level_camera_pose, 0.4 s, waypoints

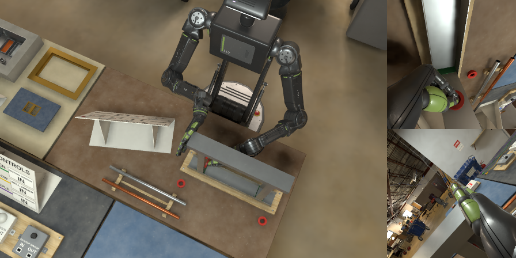R 35 1355 465, 47 0 -88, -88 0 -47, 30, tips 56 104 74, 27 144 97, 4 154 102, -17 145 97, -39 121 88. L 70 1596 458, -98 -1 -21, 2 -100 -2, 0, tips 14 -39 125, 18 -47 124, 6 -44 66, -10 -42 59, -21 -41 53. Base. Camera 1710, 0 93 37, 100 0 0
R509839366547500412412500453030t500500500i500500500m500500500r500500500l500500500 L518899364402499479502400498000t500500500i500500500m500500500r500500500l500500500 B500500500

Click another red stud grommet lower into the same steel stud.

R509839366546500411411500454030l499502497 L525896368402498479502400498000t508454472i509537473r500501500l500500501 B500500501
